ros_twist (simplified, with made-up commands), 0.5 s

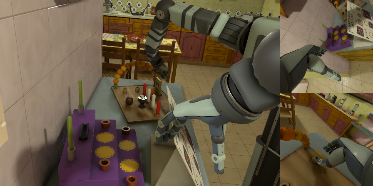R 79 -712 126, 0 -42 -91, -100 0 -1, 36, tips 13 14 105, 18 63 105, 3 64 105, -11 64 103. L 546 202 378, 0 0 -100, -28 96 0, 81, tips 13 10 103, 18 -89 104, 3 -89 105, -11 -90 102. Base. Camera 770 446 614, -41 -81 -41, -91 41 8

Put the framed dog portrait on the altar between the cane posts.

right_twist: {linear: {x: -0.003, y: 0.000, z: -0.003}, angular: {x: 0.00, y: 0.00, z: 0.00}}
right_gripper: {position: 0.036}
right_thumb: {thumb_x: 0.000, thumb_y: 0.000, thumb_z: 0.000}
right_index: {index_x: 0.000, index_y: 0.000, index_z: 0.000}
right_middle: {middle_x: 0.000, middle_y: 0.000, middle_z: 0.000}
right_ring: {ring_x: 0.000, ring_y: 0.000, ring_z: 0.000}
left_twist: {linear: {x: 0.000, y: 0.000, z: 0.000}, angular: {x: 0.00, y: 0.00, z: 0.00}}
left_gripper: {position: 0.081}
left_thumb: {thumb_x: 0.000, thumb_y: 0.000, thumb_z: 0.000}
left_index: {index_x: 0.000, index_y: 0.000, index_z: 0.000}
left_middle: {middle_x: 0.000, middle_y: 0.000, middle_z: 0.000}
left_ring: {ring_x: 0.000, ring_y: 0.000, ring_z: 0.000}
cmd_vel: {linear: {x: 0.000, y: 0.000}, angular: {z: 0.000}}
